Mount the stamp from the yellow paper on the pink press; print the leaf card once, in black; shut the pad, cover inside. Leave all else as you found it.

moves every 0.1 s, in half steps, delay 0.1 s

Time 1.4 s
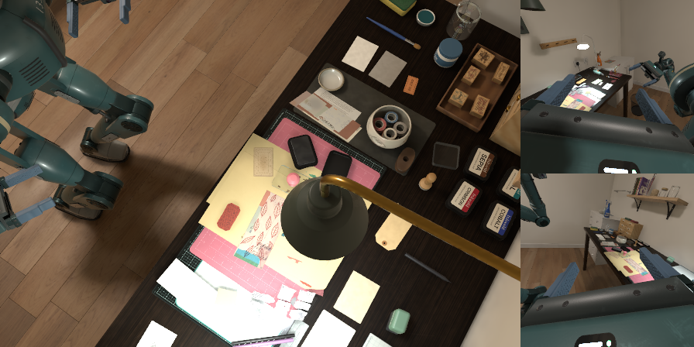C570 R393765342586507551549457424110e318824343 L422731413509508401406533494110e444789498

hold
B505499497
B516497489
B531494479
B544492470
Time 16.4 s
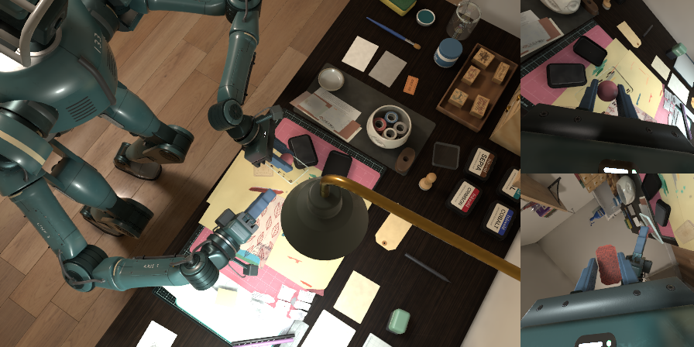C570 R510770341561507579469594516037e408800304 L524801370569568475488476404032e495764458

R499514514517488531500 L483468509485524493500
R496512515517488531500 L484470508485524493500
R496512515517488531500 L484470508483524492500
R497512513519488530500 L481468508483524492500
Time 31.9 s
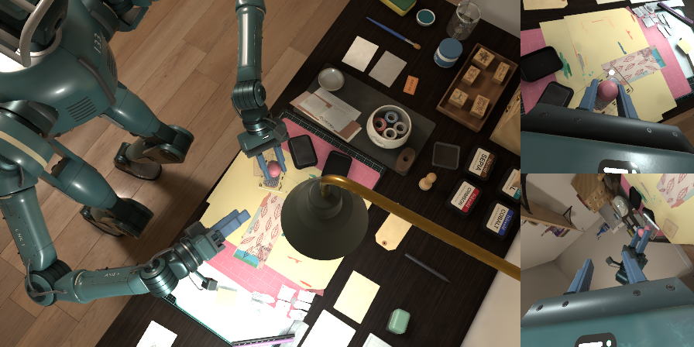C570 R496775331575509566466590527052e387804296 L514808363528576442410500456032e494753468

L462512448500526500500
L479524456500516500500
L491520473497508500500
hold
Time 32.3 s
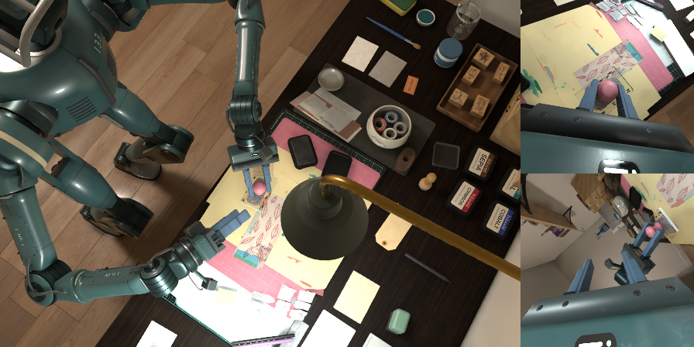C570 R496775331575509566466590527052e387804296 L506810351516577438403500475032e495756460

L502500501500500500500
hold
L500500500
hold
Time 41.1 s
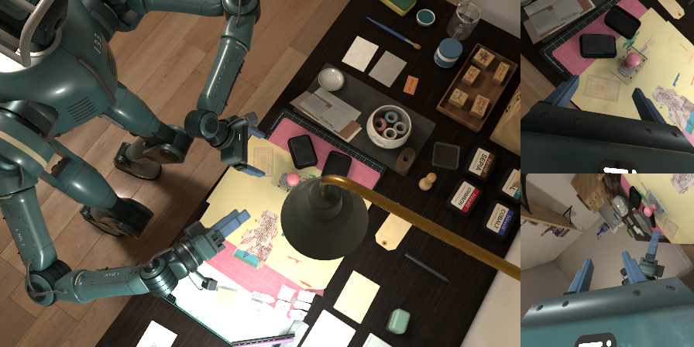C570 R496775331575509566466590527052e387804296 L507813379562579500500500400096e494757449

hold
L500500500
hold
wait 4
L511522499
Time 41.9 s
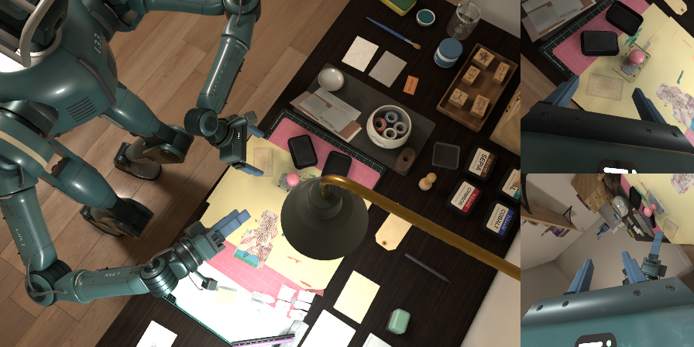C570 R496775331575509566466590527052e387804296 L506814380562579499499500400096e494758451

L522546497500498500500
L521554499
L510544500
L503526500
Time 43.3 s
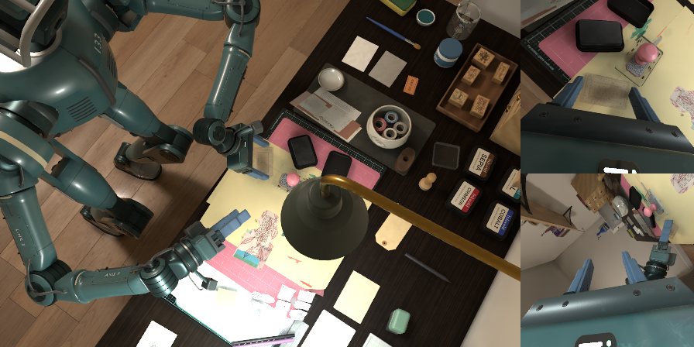C570 R496775331575509566466590527052e387804296 L510825380562579500500500400082e494764450

R504500508500500500540 L500464500497500500497
R509500515500500500540 L500428497493498502500
R509500517500500500540 L501424493482498506500e505466529
R509502517500500500536 L502442491470496509500e502480540
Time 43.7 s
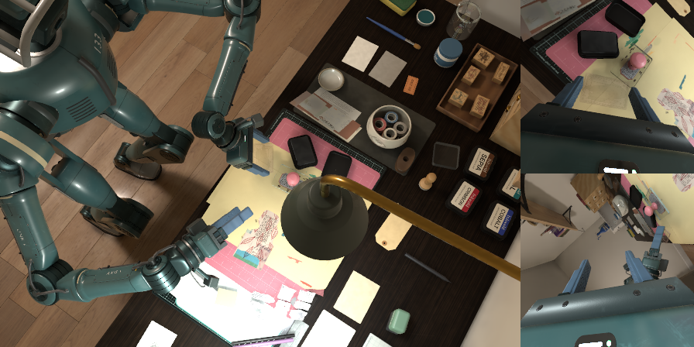C570 R497775333575509566466590527068e388804297 L510816379561579497501496400082e494760452

R509502517 L503456490464494510500e503492545
R509502517 L501462488464494510500
R509500517 L501464486464496510500
R510502520 L501464488463496512500
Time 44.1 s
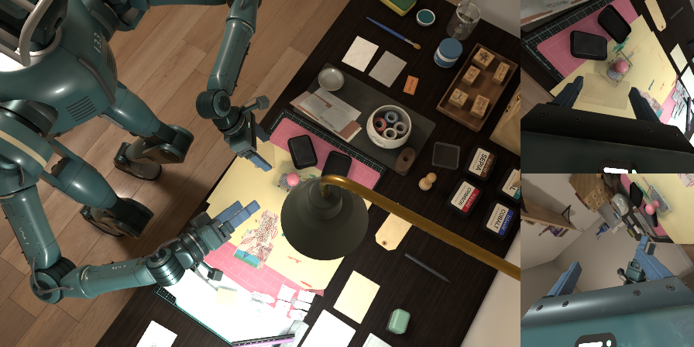C570 R499775336575509566466590527100e390804298 L510806377555580479506471405082e495758461

R511502521 L501464488463496512500
R511502521 L501462488464496510500
R511502521 L503462487464494510500
R510500523 L504462488464494510500
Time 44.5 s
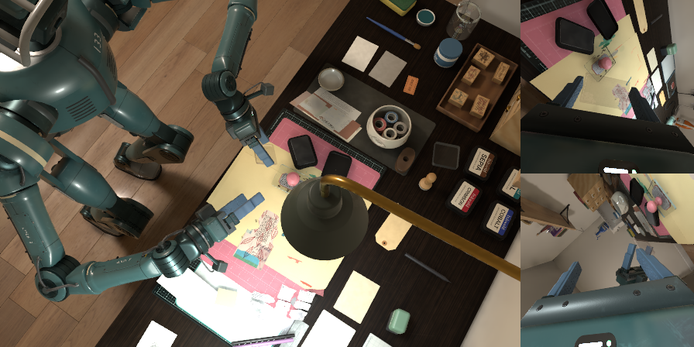C570 R501775341575509566466590527100e392804299 L511798374550576459512447416082e494760470

R511502524 L503462490464496510500e494504533
R511500521 L501462488464496510500
R511500519 L501460488464496510500
R508498519 L503458490463496512500
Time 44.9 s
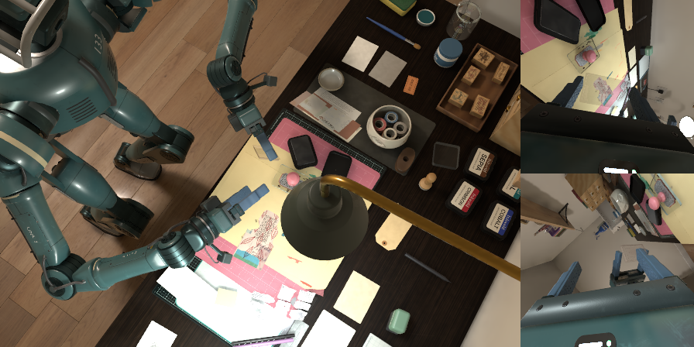C570 R504775346575509566466590527100e396805300 L511790372547566442520428434082e493762477

R505500517 L503460490464496510500
R503498515 L503458490464494510500
R505498514 L503458490464494510500
R505498514 L501462488464496510500
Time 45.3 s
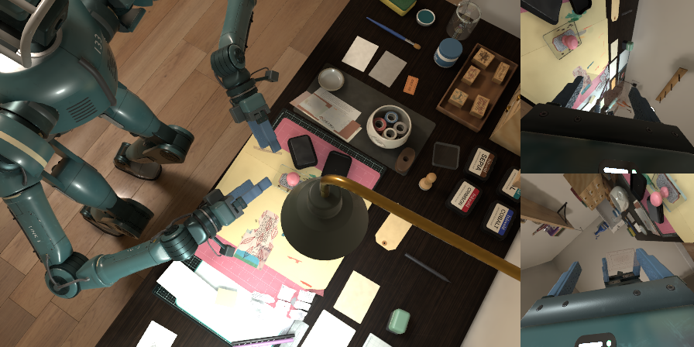C570 R505775349575509566466590527100e397805301 L512781369545553428529415456082e492766482

R503498515 L500474474471498508500e498516496
R503498515 L498486463481498505500
L497494472
R502502501
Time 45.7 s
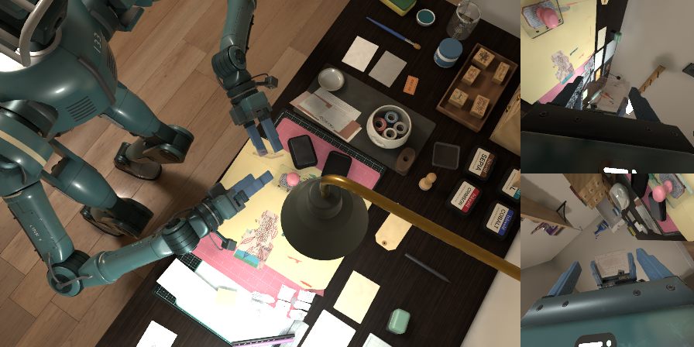C570 R506775352575509566466590527100e399805302 L512776364544541420534410473082e491770481

L500500500
hold
R500500500
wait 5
R500496516
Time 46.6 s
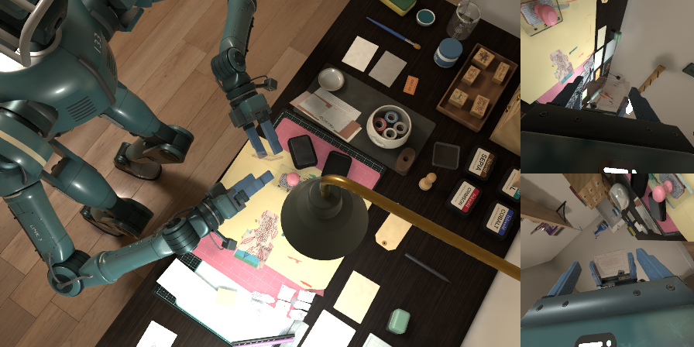C570 R506775352575509566466590527100e399805302 L512776363544541420534410473082e492770480

R501492531
R503490535
R502492530499500502500
R503494528
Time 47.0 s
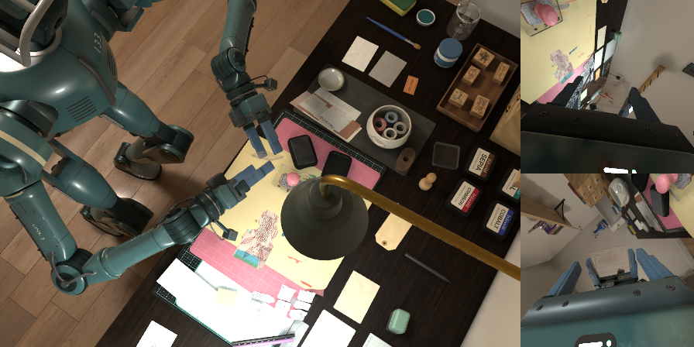C570 R506773358575509566465590527100e401804302 L512776363544541420534410473082e492770480

R504494524
R502498514
hold
R500500500
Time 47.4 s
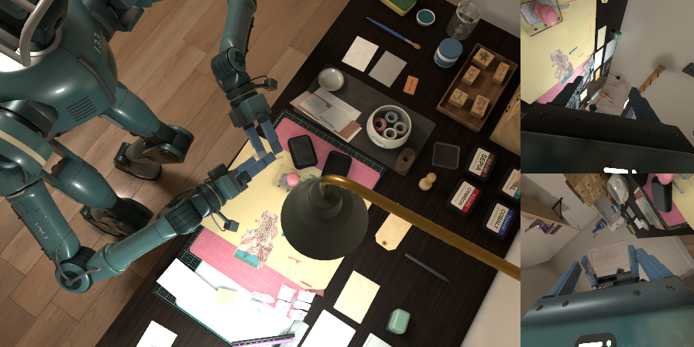C570 R507773362575510566465590526100e403804303 L512776363544541420534410473082e492770480

hold
R500500500500500500480
hold
hold
hold
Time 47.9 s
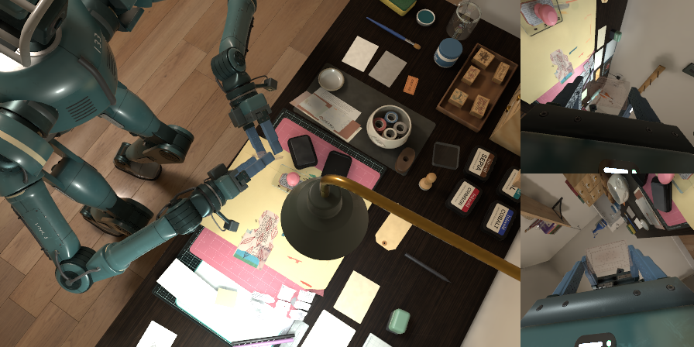C570 R507773362575510566465590526084e403804303 L512776363544540420534410473082e492770480

hold
hold
R500500500500500500497
hold
hold
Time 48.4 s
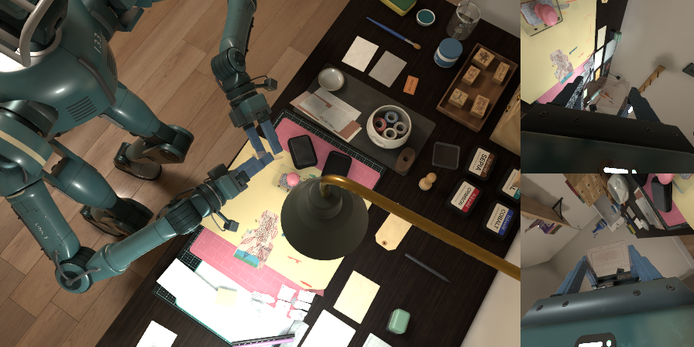C570 R507773362575510566465590526080e403804303 L512776363544540420534410473082e492770480

R500498500500500500497
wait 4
L500500500500500500516
hold
L500500500
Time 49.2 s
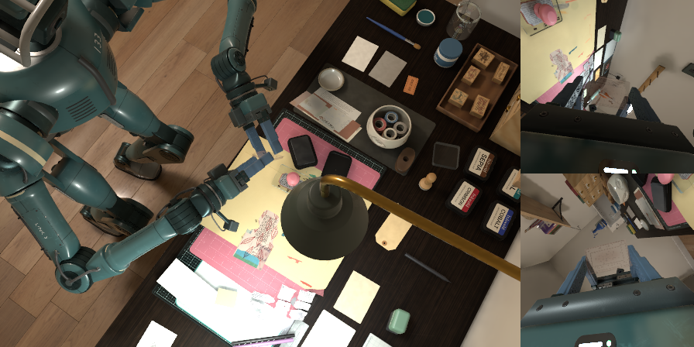C570 R507772362575510566465590526078e403804303 L512776363544540420534410473087e492770480

hold
R499506489497498498500 L503500505501500498500
R498516470492496497500 L509498517504502498500
R501524470482494496500 L516498528508504496500
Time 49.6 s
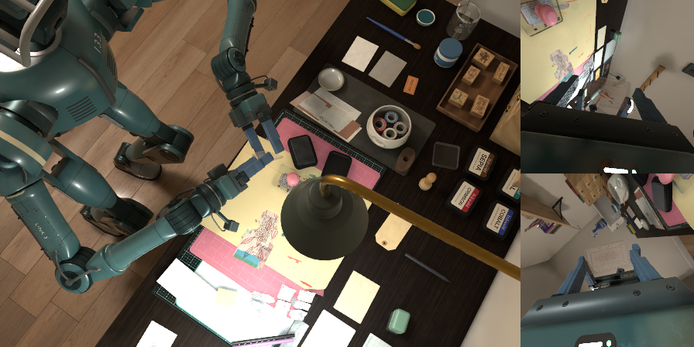C570 R506773361574510566465590526078e403804303 L512776364544540420534410473098e492770481

R507526495474492495500 L522498533513504493500
R512524517468490492500 L531502529517506491500
R514524524466488491500 L534506522520508488500
R513524523465488493500 L536512516523508487500
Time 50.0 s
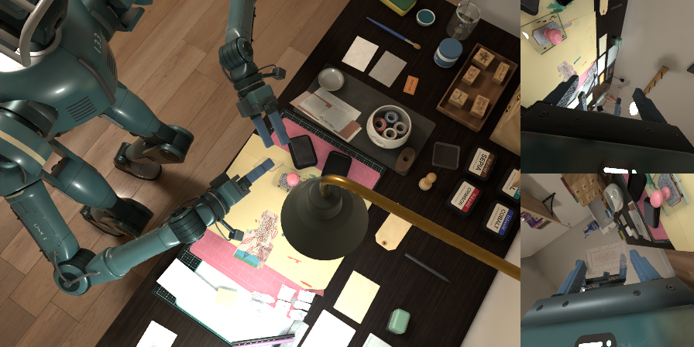C570 R508778359571518568469595507078e404802302 L517776370543546422528411464098e491767486

R513526523465488493500 L537512514525508487500e503472500
R513524523466488491500 L536510516525508487500
R514524521466488491500 L536508516524508486500
R514524521466490491500 L536510516524508486500
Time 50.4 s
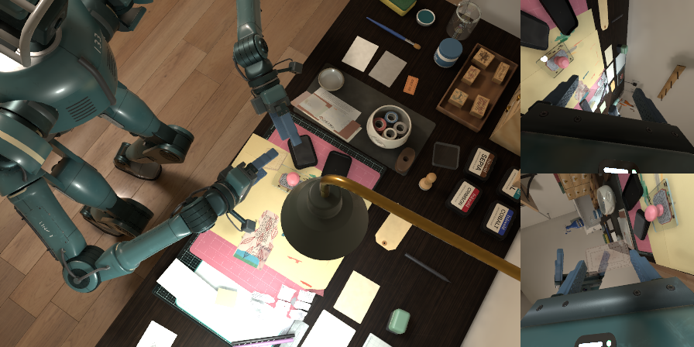C570 R511783365566531568475595480078e410798303 L525778373543555428517417447098e491761486

R514524521463490492500 L539510515524508486500
R512524520465488493500 L539510515525508487500
R514524518466488491500 L536508516523508487500
R514526521466488491500 L536510516524508486500
